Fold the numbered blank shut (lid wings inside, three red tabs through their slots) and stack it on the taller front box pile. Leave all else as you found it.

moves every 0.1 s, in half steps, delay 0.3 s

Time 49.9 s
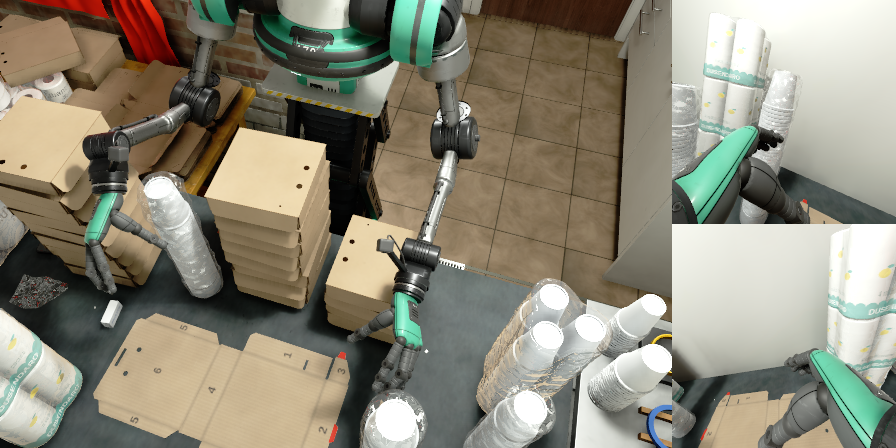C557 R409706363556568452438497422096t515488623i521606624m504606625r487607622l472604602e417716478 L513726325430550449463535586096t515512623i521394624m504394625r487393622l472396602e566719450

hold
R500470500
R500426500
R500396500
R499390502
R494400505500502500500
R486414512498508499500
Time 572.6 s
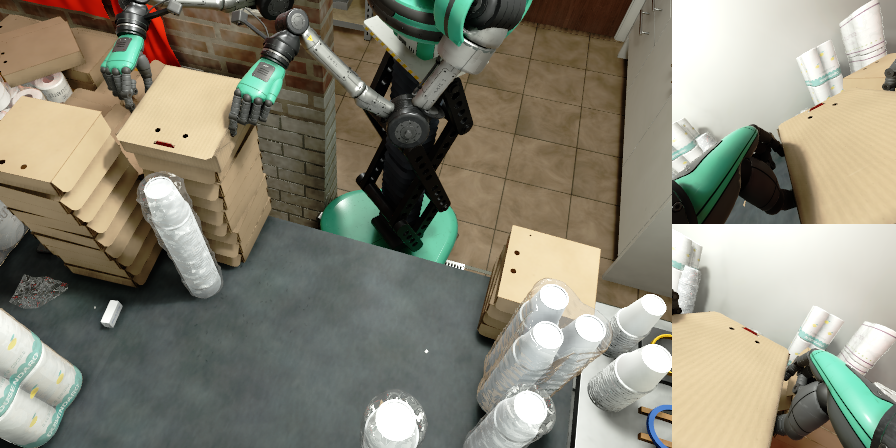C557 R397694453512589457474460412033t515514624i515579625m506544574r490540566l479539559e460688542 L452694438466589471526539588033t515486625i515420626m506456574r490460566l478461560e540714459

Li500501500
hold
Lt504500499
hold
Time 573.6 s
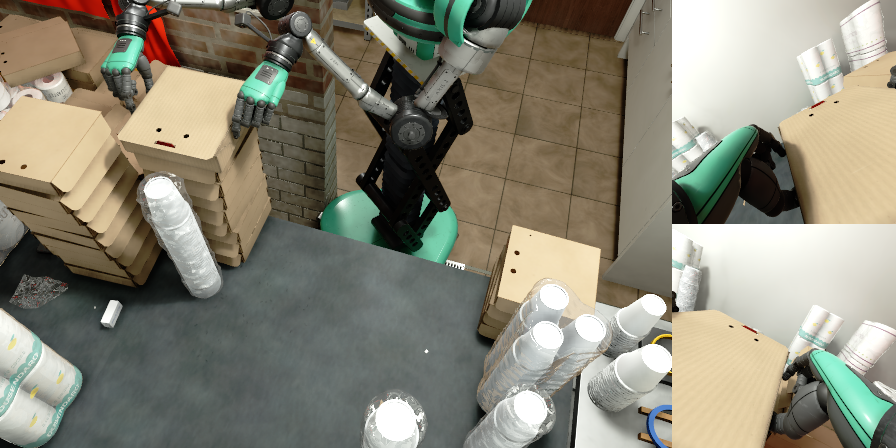C557 R396695455512589457474460412033t519513624i515580625m506544574r490540566l479539559e459688543 L454695437466589471527539588033t519486624i515420625m506456574r490460566l478461560e542716459

R494496538t496495500i500505500 L526504499t497505500i500495500
R494498542t498500500i500501500 L526504499t498501500i500499500
R491500546t499494500i500505500 L526504499t499506500i500493500
R490502550t500499500i500501500 L526504502t500501500i500499500
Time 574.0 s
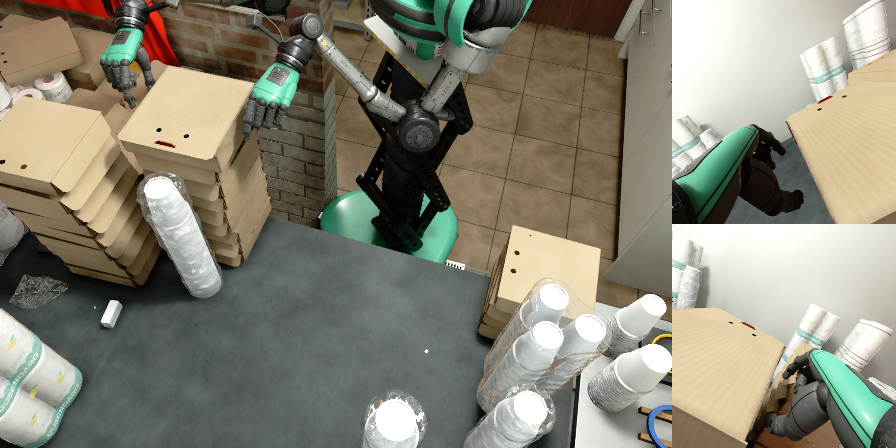C557 R395694462512589456474460412037t516511624i515583626m506544574r490540566l479539559e458689549 L460695437465589471526539588037t516489625i515418626m506456574r490460566l478461560e547717458

R488502553t500494500i500506500 L526504502t500506500i500494500
R487502558t500498500i500501500 L526504502t500502500i500498500
R485504558t500494500i500506500 L526504499t500507500i500493500
R485504558t500494500i500505500 L526504499
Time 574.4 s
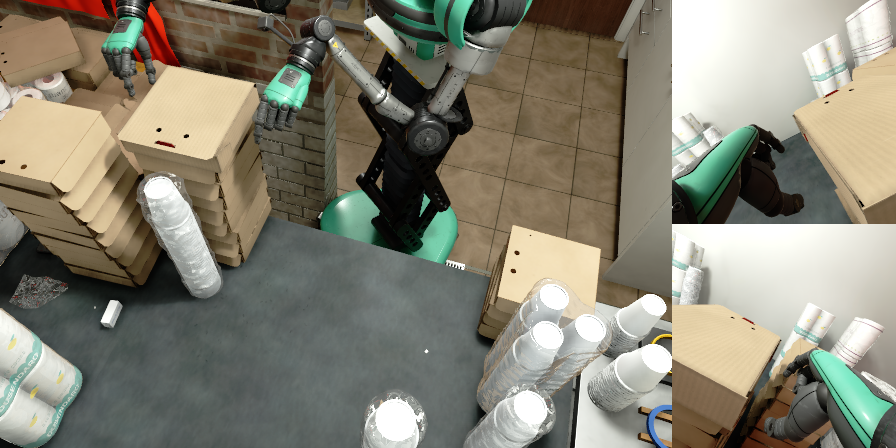C557 R393694472512589456474460412043t515507624i515587626m506544574r490540566l479539559e458691554 L466696437465589471526539588044t515493625i515413626m506456574r490460566l478461560e552719457

R488502543 L519502501
L509500502
R499502504501500498500
hold
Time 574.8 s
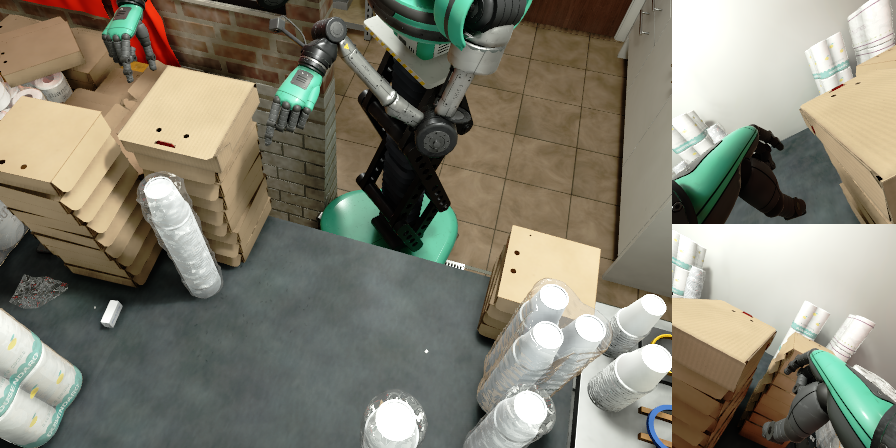C557 R390695483512589456474460412053t515500624i515593626m506544574r490540566l479539559e458692560 L471697437465589471526539588054t515500625i515406626m506456574r490460566l478461560e556721457

hold
hold
R498500503 L498500503 B500500501
R497500508 L494500505 B500501503
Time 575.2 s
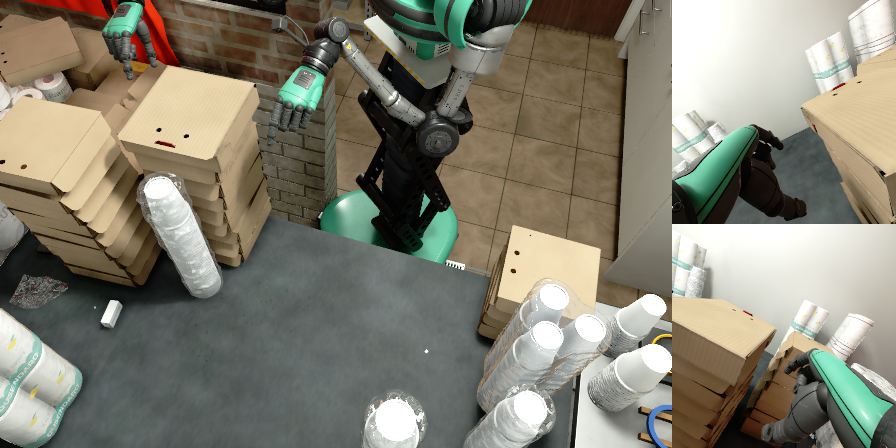C557 R390695484512589457474461412054t515500624i515594626m506544574r490540566l479539559e457692560 L471697437466589471526539588054t515500625i515406626m506456574r490460566l478461560e557721457

R495500516500502500500 L491500508500502500500 B500501506
R494500525500504500500 L488500513500504500500 B501501510
R494498535500506500500 L483500520500506500500 B501502515
R491498543500508500500 L478498523500508500500 B501503518
R491500546500508500500 L477498525500508500500e484496501 B501504520
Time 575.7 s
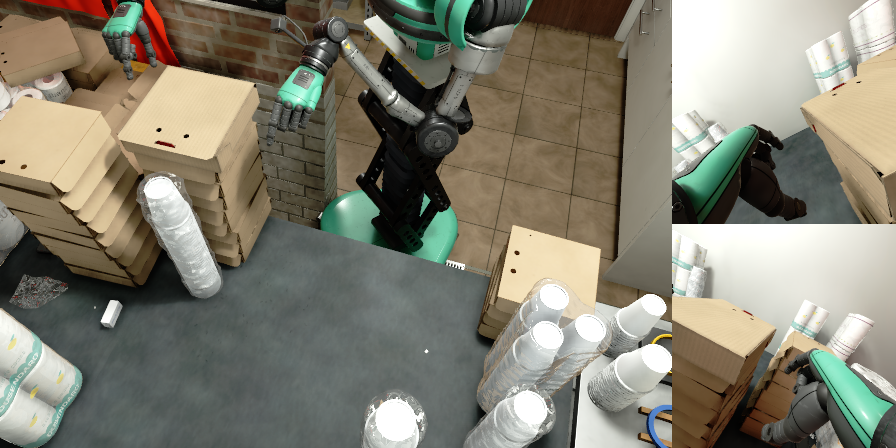C557 R390695485512589457474461412054t515500624i515594626m506544574r490540566l479539559e457693561 L471697437466589471526539588054t515500625i515406626m506456574r490460566l478461560e557720458

R490500547500508500500 L477500525502508501500 B501504522
R490500550500508500500 L475500527502510501500 B501504523
R489498552500508500500 L473500527500510500500 B501503522
R489500552500508500500 L474500528500508500500 B501503521
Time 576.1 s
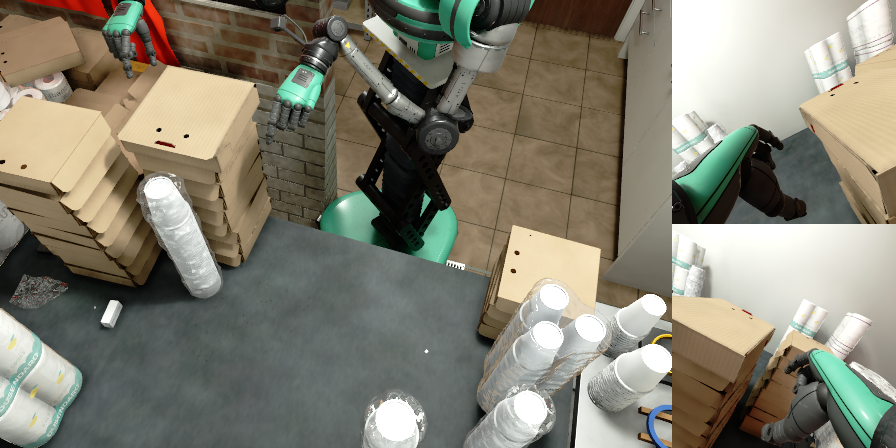C557 R390695485512589456474460412054t515499624i515594626m506544574r490540566l479539559e457695561 L471697437466589471526539588054t515500625i515406626m506456574r490460566l478461560e557720458

R489500549500508500500 L475498527500508500500 B500502520
R491500543501506498500 L479498525500506500500 B500502518
R492498534500504500500 L484498518499506502500 B500502514
R495498524500504500500 L488500513 B500502510
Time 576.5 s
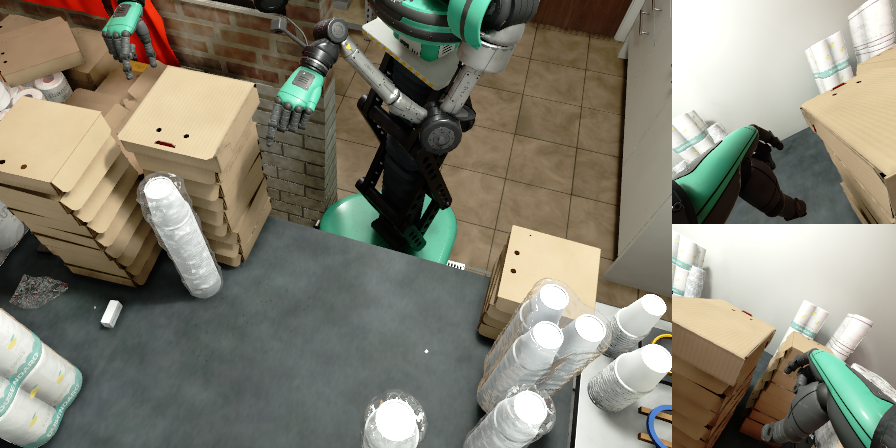C557 R390695484512589456474460412054t515499624i515594626m506544574r490540566l479539559e456697560 L471697436466589471526539588054t515500625i515406626m506456574r490460566l478461560e558719460

R497500515 L492500507500502500500 B500501507
hold
hold
hold
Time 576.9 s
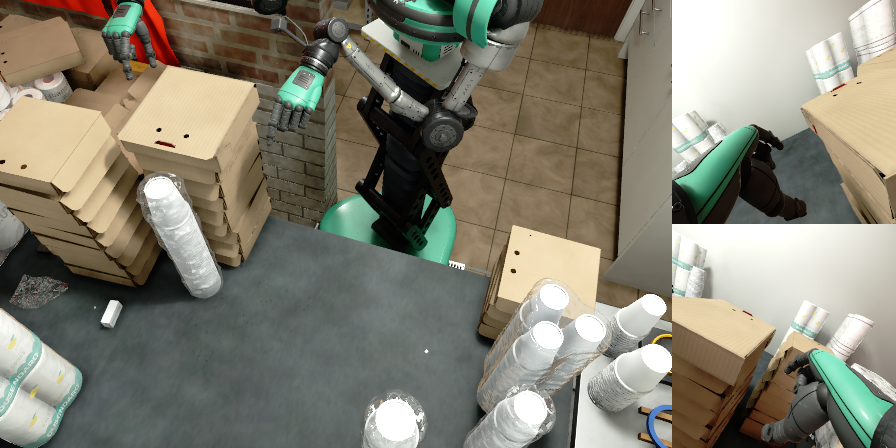C557 R390695483512589456474460412054t515499624i515594626m506544574r490540566l479539559e455697560 L471697436466589470526539588054t515500625i515406626m506456574r490460566l478461560e559719460

hold
hold
hold
Lt516491501i501492498m500500505r500500501
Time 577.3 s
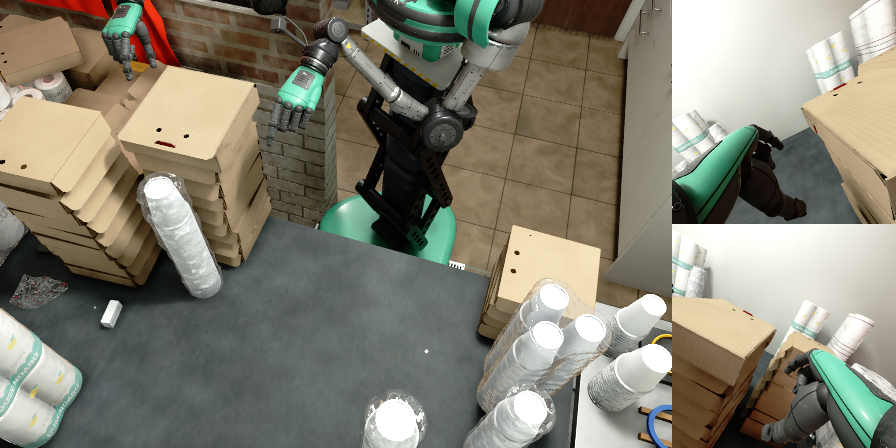C557 R390695484512589456474461412054t515499624i515594626m506544574r490540566l479539559e455697560 L471697436466589470526539588054t515500625i515406626m506456574r490460566l478461560e559719460

Lt544468495i504479494m498489532r499500517l500500504
Lt556441479i508463482m497446551r496473548l497492530
Lt538423460i509464478m498403529r493421546l487457544
Lt502426454i507476482m500403494r493402515l478424524
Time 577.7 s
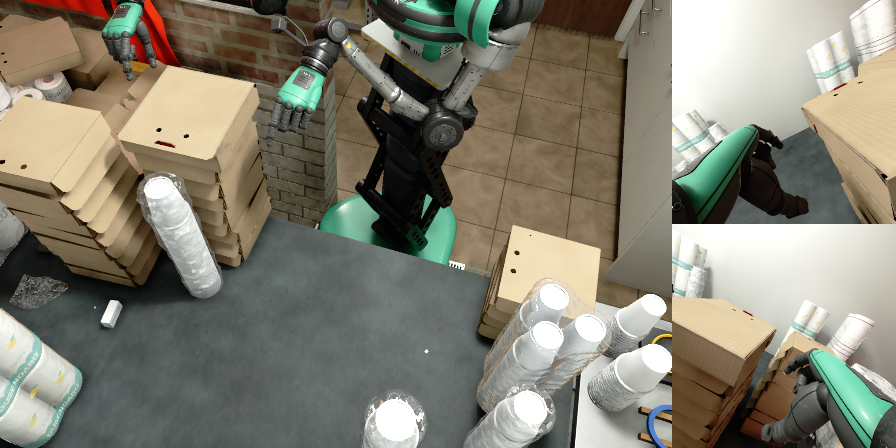C557 R390695483512589457474461412054t515499624i515594626m506544574r490540566l479539559e455697560 L471697436466589471526539588049t534491626i516397624m506456585r490461570l478461561e559719460

Lt483452469r496423484l482430499
Lt482477486i502493493l495461485
Lt490493497m500495494r500490490l500485488
Ri500501500 Lt494497499r500497496l502493493
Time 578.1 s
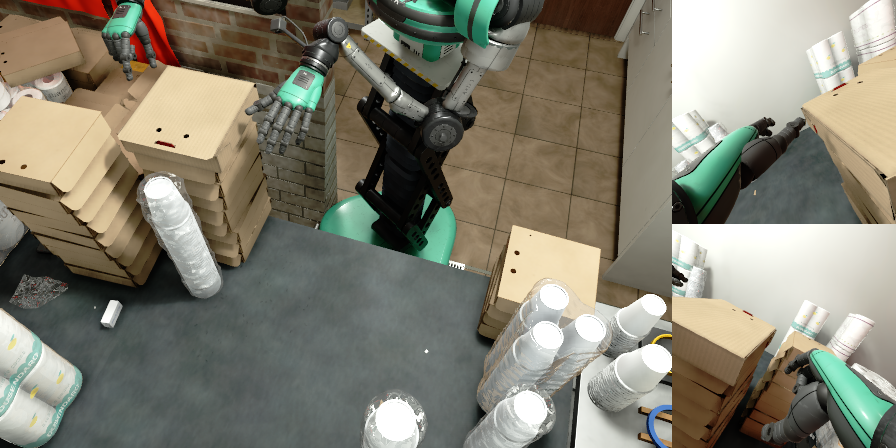C557 R390695483512589457474461412054t515499624i515594626m506544574r490540566l479539559e455697560 L471697436466589471526539588032t567404578i526362602m504352608r483366608l459393598e559719460

Rt516507501i501509498m500500505r500500501 Ll501495495
Rt545534495i504521493m498510532r500500517l500499506
Rt556561478i508538481m497553551r496527548l497507529
Rt537579460i509537477m498598529r493578546l488541544
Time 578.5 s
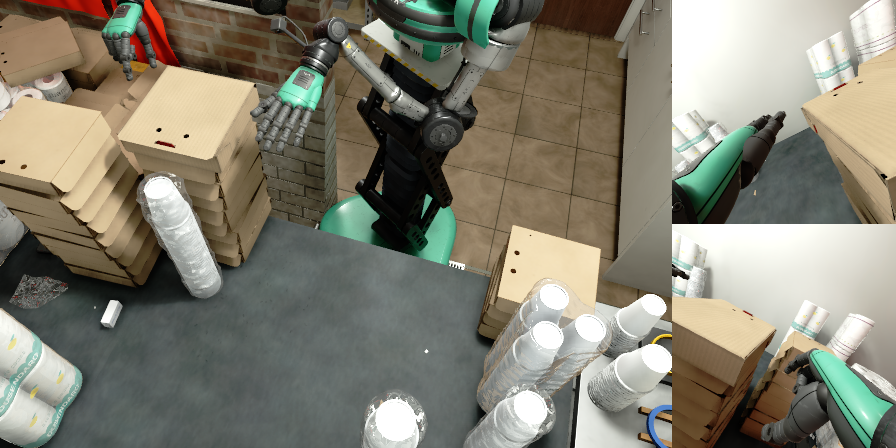C557 R390695483512589456474461412054t519500625i515596625m506544575r490540566l479539559e455697560 L471697436466589470526539588030t556396575i526357597m504347602r482356598l460378586e559719460

Rt500573455i507524483m500598494r493598516l480577523
Rt483547470i504510491r496577484l482571499
Ri502506494l494541485
Rt491507496m500505495r500511490l500515488
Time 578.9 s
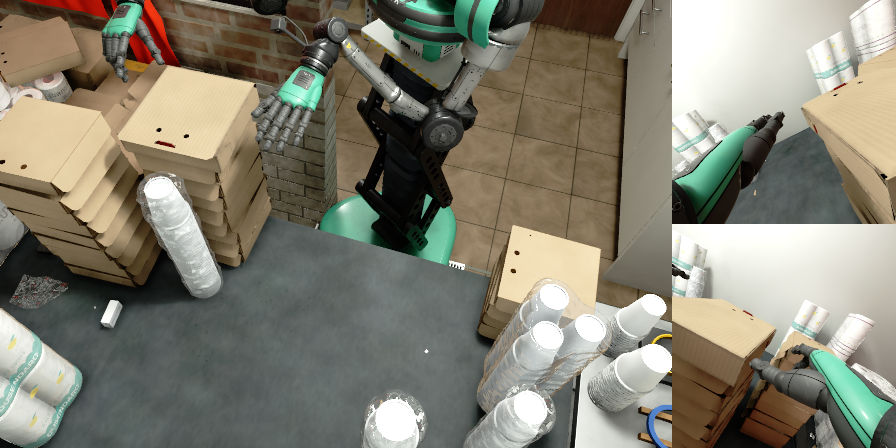C557 R390695483512589457474461412040t575581589i525637603m503633619r483609620l465577605e455697560 L471697436466589470526539588029t555396575i526357597m504347602r482356598l460377585e559719460

Rt494503499r500504496l501507493
R500508500e500506503 L500506500e500508500
R500520500m500501498e499520504 L500520500e500520500
R500536500e498536506 L500536500e500536500
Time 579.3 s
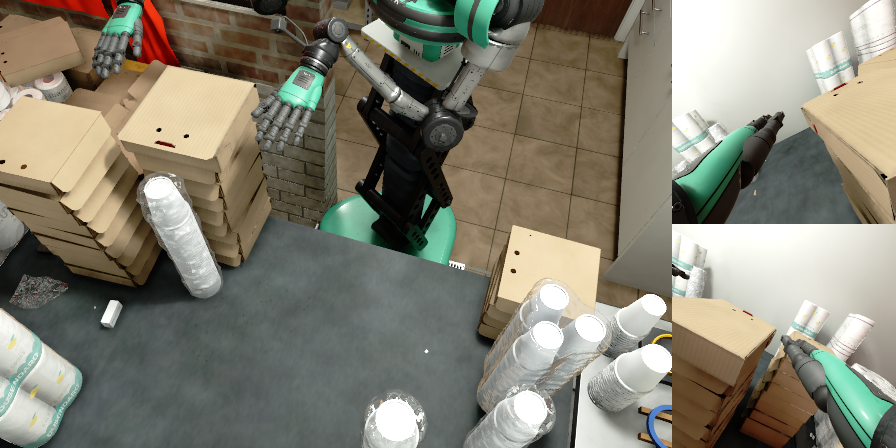C557 R390695483512589456474461412031t557603575i527643597m504654602r482644598l460621587e455697560 L471697436466589470526539588029t555396575i526357597m504347602r482356598l460377585e559719460

R500548500e498544506 L500548500e500546500
R500554500m500501498e498548506 L500552500e503550500
R500550500m500502497e499548504 L500550500e500548500
R500542500e498546503 L500542500e497546500
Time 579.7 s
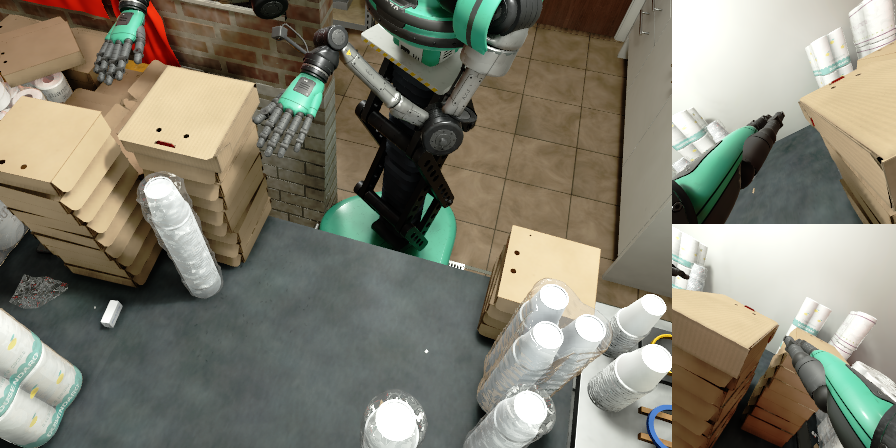C557 R390703483513589457474461412029t555604575i527643597m504652604r482645598l460623585e455703561 L471705436466589471526539588030t555396575i526357597m504347602r482356598l460377585e560725460

R500540500m500503497e496544502 L500542500e497544500
R500540500e496544502 L500540500e496544499
R500540500m500503496e496544502 L500540500e494544498
R500542500m500502497e496546502 L500542500e494544498
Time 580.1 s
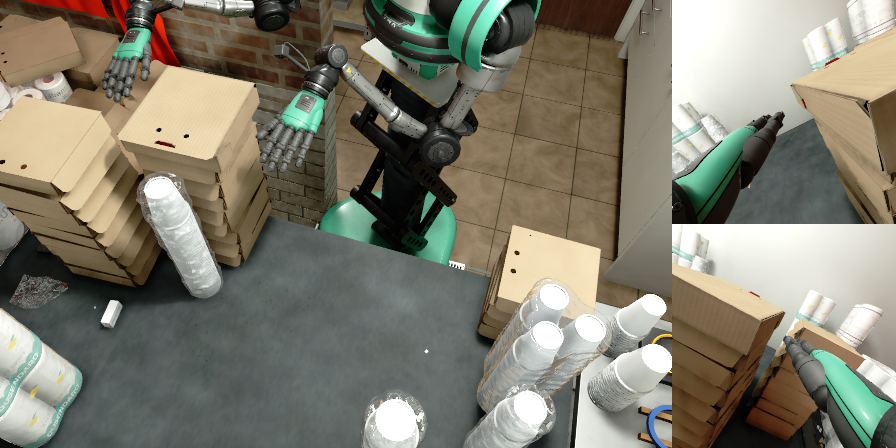C557 R390713483512589457474461412029t555604575i527643597m504652605r482645598l460623585e455713562 L471715436466589471526539588030t555396575i526357597m504347602r482356598l460377585e560735460

R500540500m500500499e495544504 L500542500e496546499
R500540500m500499501e496544505 L500540500e494546498
R502532501e494542505 L500532500e490544497
R502520501e492536504 L502520501e485536497
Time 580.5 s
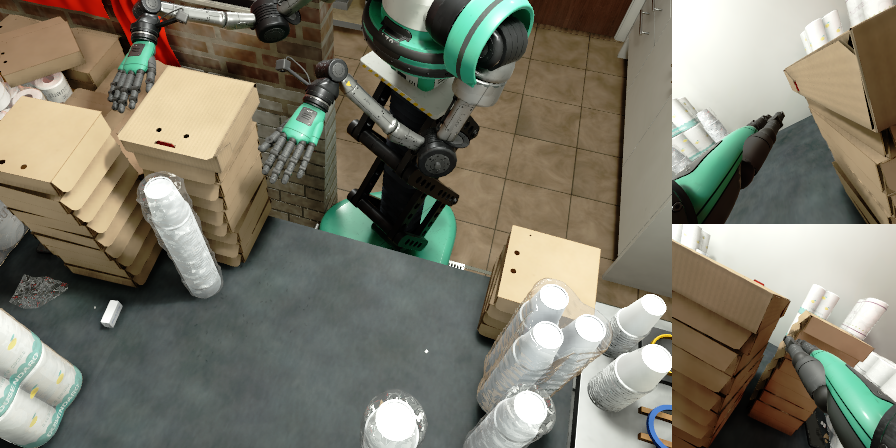C557 R390722483512589457474461412030t555604575i527643597m504654601r482645598l460623585e454723562 L471724436466589470526539588030t555396575i526357597m504347602r482356598l460377585e559745460

Re495516504
hold
hold
hold
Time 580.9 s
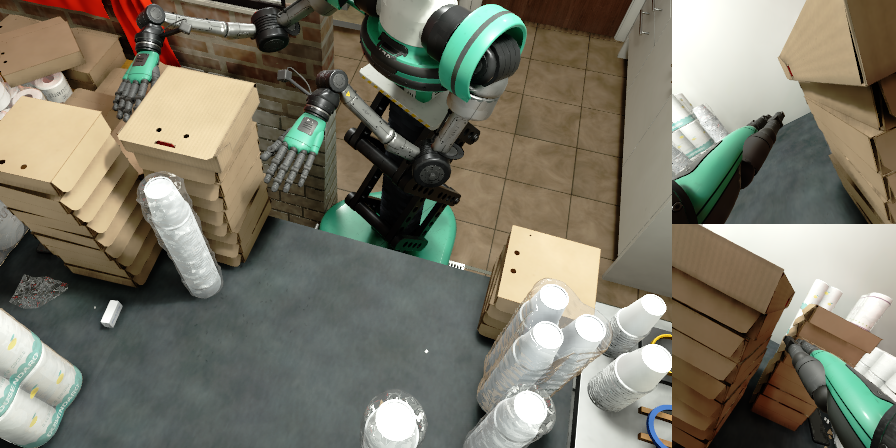C557 R390727483513589457474461412029t555604575i527643597m504653602r482645598l460623585e453730563 L471729436466589471526539588030t555396575i526357597m504347602r482356598l460377585e557752459

hold
R503510500502506487500 L497508500512494507500e500500497
R506516499507512473500 L494514501524490515500e501500496
R508520499508514469500 L496518502529488519500e504504505
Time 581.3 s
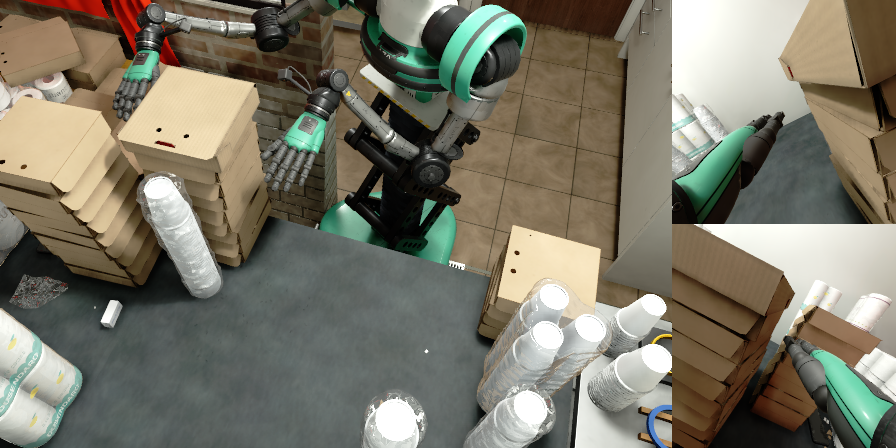C557 R390727484512589456474460412029t555604575i527643597m504653602r482645598l460623585e453730563 L471729436466589470526539588030t555396575i526357597m504347602r482356598l460377585e557752460

R510520497508514469500 L496518502530486517500e504504508
R511522498507514468500 L496516502531486518500e505502504
R508518499507514468500 L495516504530488520500e507502508
R508522499508514469500 L498518503529488519500e510506507
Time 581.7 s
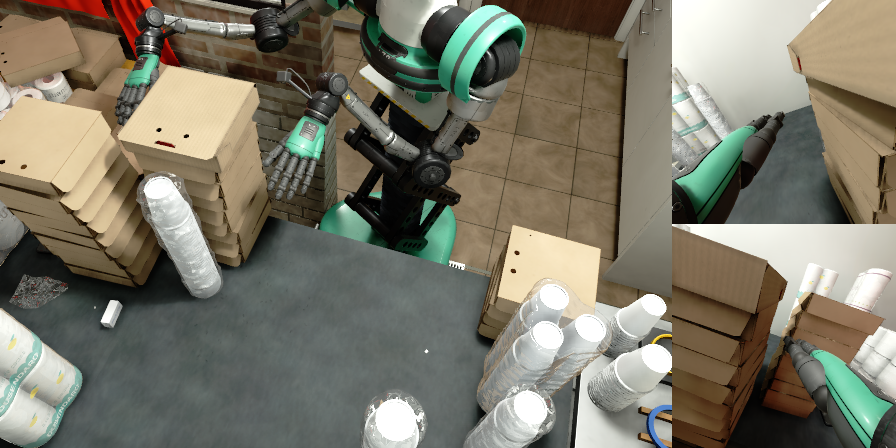C557 R392730483527587459459472413029t555604575i527643597m504653602r482645598l460623585e453730563 L470732437457589484514524596030t555396575i526357597m504347602r482356598l460377585e558752460

R508520499508512469500 L498518503530486517500e509504504
R510520500507514468500 L496516502530486517500e511504508
R510520500507514468500 L495516504529488519500e514504508
R510522500508514469500 L496518505529488519500e516506502
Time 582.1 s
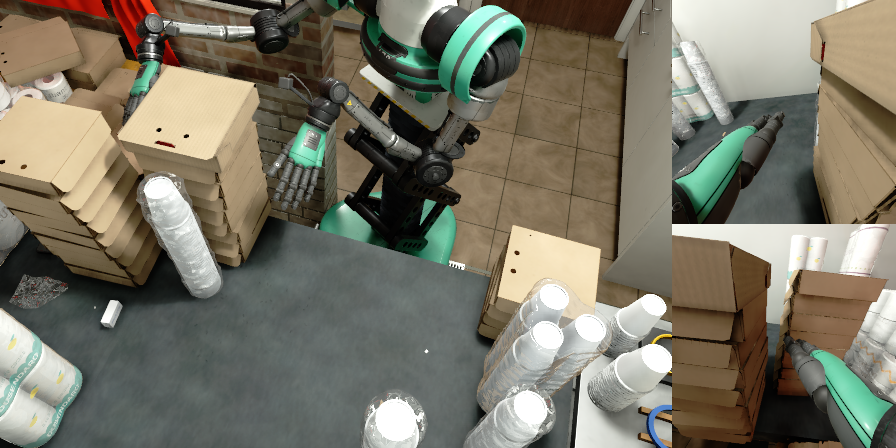C557 R394734483543581461446488417029t555604575i527643597m504653602r482645598l460623585e453730562 L468735438446584499503503600030t555396575i526357597m504347602r482356598l460377585e559753461

R508520499508512469500 L498518503529488519500e518504496
R508520499508512469500 L496518502530486517500e519504494
R510522500508514469500 L496518502530486517500e521502495
R510522500508514469500 L496518505530488517500e524504495
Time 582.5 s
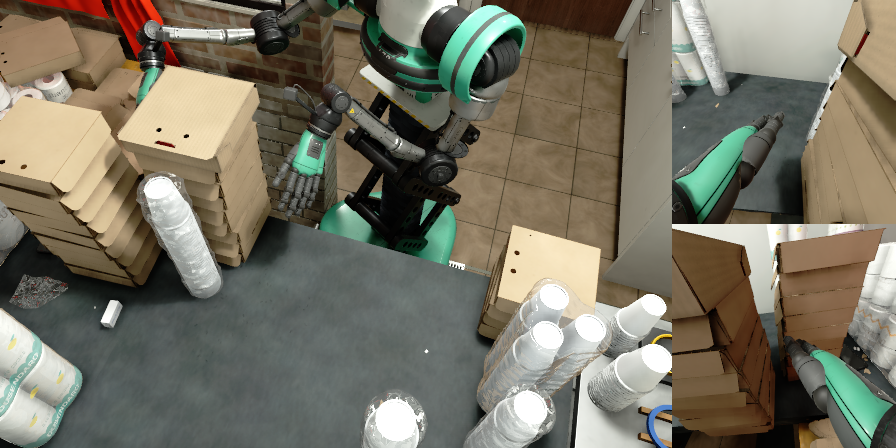C557 R397738483557571460437507422029t555604575i527643597m504653602r482645598l460623585e453730561 L467739440434575510495482598030t555396575i526357597m504347602r482356598l460377585e563754462

R509522502507514468500 L496518505530488520500e526506495
R510520500507514468500 L496518505530486520500e526506495
R512522501508514469500 L496518505529486519500e528504493
R512520501508514469500 L496520505530488517500e528502493
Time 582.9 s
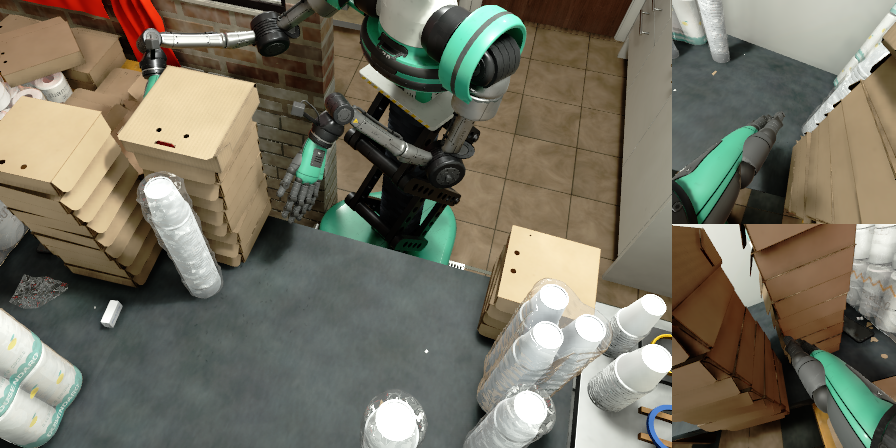C557 R399742483569559457434526430029t555604575i527643597m504653602r482645598l460623585e453731560 L465742441423562518490460591030t555396575i526357597m504347602r482356598l460377585e567755461

R512522501508514469500 L495520504530488517500e529502494
R510522500508512469500 L496518505529486519500e529502494
R510522500508512469500 L496520505529486519500e531502495
R514528495508514469500 L492524507529488519500e530502497
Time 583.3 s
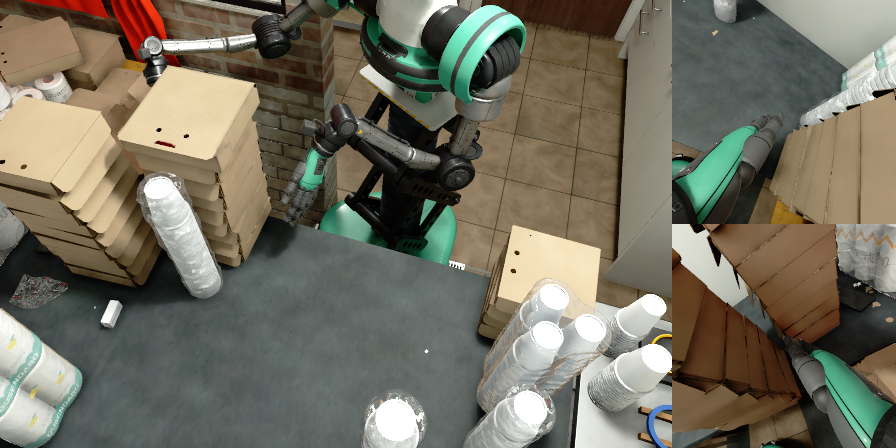C557 R402746483576544453436546439029t555604575i527643597m504653602r482645598l460623585e454732559 L464746442414546522488440579030t555396575i526357597m504347602r482356598l460377585e573755460

R517538487507514470500 L486530509527488517500e526500495
R518548479505508479500 L479540512522490514500e519496481
R520556470503504490500 L472552514516494509500e507494473
R521562461 L464558516e493496485
